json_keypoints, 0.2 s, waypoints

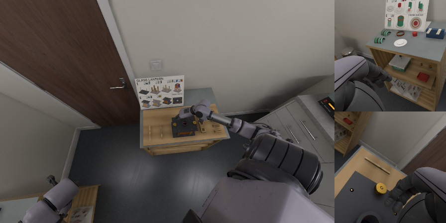R 351 -379 1031, 0 -1 -100, 75 66 -1, 42, tips 15 18 124, 23 75 125, 5 75 125, -11 40 66, -27 38 59. L 479 359 1159, 34 0 -94, 19 -98 7, 96, tips 15 12 123, 26 -105 124, 5 -106 125, -16 -106 122, -40 -102 103. Base. Camera 204 -47 1822, 32 -34 -88, -73 -69 0
{"right": {"points": [351.4, -377.9, 1150.5, 327.8, -399.7, 1030.8, 374.3, -358.3, 1030.3], "thumb": [14.8, 18.1, 124.1], "index": [23.0, 75.2, 125.1], "middle": [5.0, 75.4, 124.8], "ring": [-11.3, 39.7, 66.0], "little": [-27.1, 37.7, 59.3]}, "left": {"points": [438.5, 358.8, 1272.0, 490.6, 302.3, 1163.1, 468.0, 415.8, 1155.2], "thumb": [15.0, 12.0, 123.1], "index": [25.9, -105.4, 124.4], "middle": [5.0, -106.2, 125.3], "ring": [-16.1, -106.4, 121.7], "little": [-39.7, -102.0, 103.2]}, "base": [0.0, 0.0, 0.000]}

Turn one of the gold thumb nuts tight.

{"right": {"points": [327.1, -401.2, 1151.0, 313.2, -428.6, 1030.9, 340.7, -372.8, 1031.0], "thumb": [14.7, 18.1, 124.1], "index": [23.2, 75.3, 124.9], "middle": [5.0, 75.8, 124.7], "ring": [-11.4, 39.7, 66.1], "little": [-27.5, 38.2, 58.8]}, "left": {"points": [438.3, 359.2, 1272.1, 490.5, 302.8, 1163.2, 467.9, 416.3, 1155.4]}, "base": [-0.1, 0.2, 0.000]}
